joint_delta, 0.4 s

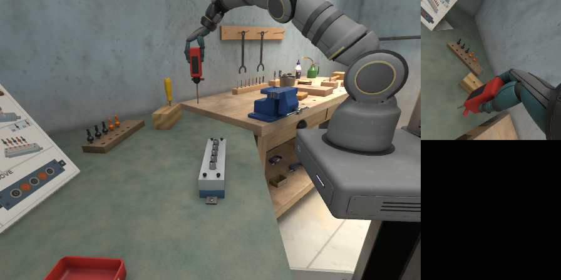R joints 26 44 -45 52 60 73 -59, 504 -360 1136, 0 0 -100, 100 -8 0, 37, tips 10 17 107, 20 66 109, 2 67 111. Torso joints 580. Base. Camera 360 509 1167, 11 -91 -39, -99 -10 -4

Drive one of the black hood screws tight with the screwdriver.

R431429486620471464473485t502527494i499491499m500489498
